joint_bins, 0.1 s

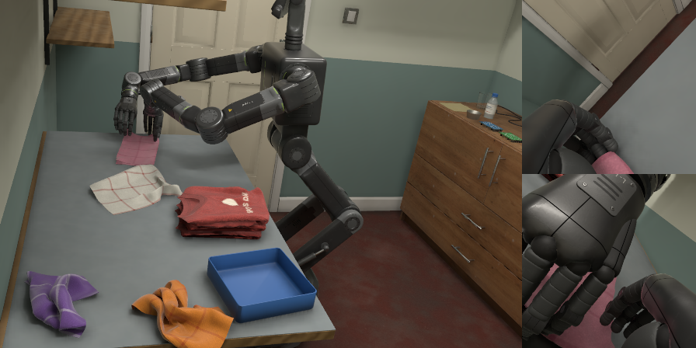R joints 69 32 -73 59 127 -58 -79, 577 -108 24, 5 35 -94, 12 93 35, 33, tips 15 23 124, 21 70 125, 4 71 126, -12 71 122, -27 73 109. L joints 65 5 -65 70 78 -75 -45, 475 -94 18, 2 8 -100, 17 98 8, 34, tips 15 -22 124, 21 -70 125, 4 -70 125, -12 -71 122, -28 -72 109. Torso joints 274. Base. Camera 635 1921 784, -26 -88 -40, -96 23 13

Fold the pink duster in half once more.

130 127 126 129 125 129 132 86 128 128 128 128 128 128 128 128 128 128 128 128 128 128 128 128 128 128 128 128 128 128 69 128 127 128 128 129 128 128 129 128 128 129 128 128 129 128 128 128 128 128
